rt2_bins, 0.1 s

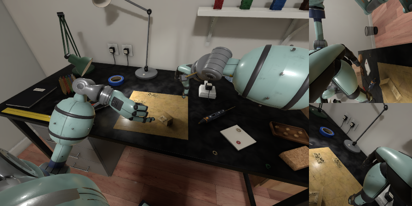R 577 177 173, 18 18 -97, 70 66 25, 49, tips 15 3 124, 15 91 126, 7 43 74, -10 41 66. L 420 252 127, 74 -37 -56, 43 90 -4, 49, tips 15 -3 124, 15 -90 126, 6 -44 74, -10 -40 66. Camera 121 42 477, 67 38 -64, 49 -87 -1

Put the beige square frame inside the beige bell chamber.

1 128 128 128 128 128 128 126 128 128 128 128 128 128 128 128 128 128 128 128 128 128 128 128 128 128 125 128 128 128 128 128 128 128 128 128 128 128 128
